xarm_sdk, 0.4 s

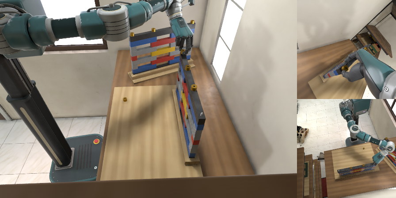R 695 -57 299, 0 -1 -100, 32 -95 1, 15, tips 14 32 124, 23 61 125, 6 63 126, -10 42 57, -22 42 51. Base. Camera 417 -797 743, 11 71 -70, 99 -17 -2
arm.set_servo_cartesian([694.7, -56.7, 299.2, 179.2, 0.4, 19.0])
arm.set_gripper_position(133)
arm.move_thumb(14.3, 31.8, 124.0)
arm.move_index(23.4, 61.0, 124.8)
arm.move_middle(6.3, 62.6, 125.9)
arm.move_ring(-10.0, 41.8, 56.6)
arm.move_little(-21.9, 41.8, 51.5)
base.move(0.0, 0.0, 0.0)

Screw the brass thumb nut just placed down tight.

arm.set_servo_cartesian([692.7, -57.2, 299.7, 179.3, 0.3, 16.6])
arm.set_gripper_position(180)
arm.move_thumb(15.2, 29.2, 123.7)
arm.move_index(23.7, 64.0, 124.5)
arm.move_middle(6.3, 64.5, 125.2)
arm.move_ring(-10.4, 41.3, 57.3)
arm.move_little(-21.5, 41.8, 51.3)
